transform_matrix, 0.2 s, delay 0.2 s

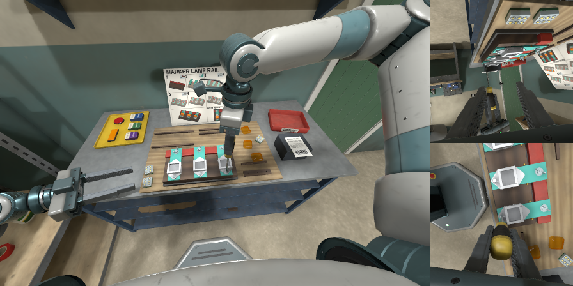R 419 -87 214, -2 1 -100, 94 -34 -2, 29. L 373 239 155, 33 -91 -26, 94 34 0, 54. Base. Camera 130 -7 573, 65 -7 -75, -11 -99 0
right matrix: 0.337 0.941 -0.022 0.419 0.941 -0.337 0.013 -0.087 0.005 -0.025 -1.000 0.214; gripper: 0.029
left matrix: -0.094 0.939 0.331 0.373 0.243 0.344 -0.907 0.239 -0.966 -0.004 -0.260 0.155; gripper: 0.054
base: 0.000 0.000 0.000

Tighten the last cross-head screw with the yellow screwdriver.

right matrix: 0.979 0.205 0.000 0.417 0.205 -0.978 0.023 -0.089 0.004 -0.023 -1.000 0.211; gripper: 0.020
left matrix: -0.094 0.939 0.331 0.373 0.243 0.344 -0.907 0.239 -0.965 -0.004 -0.260 0.155
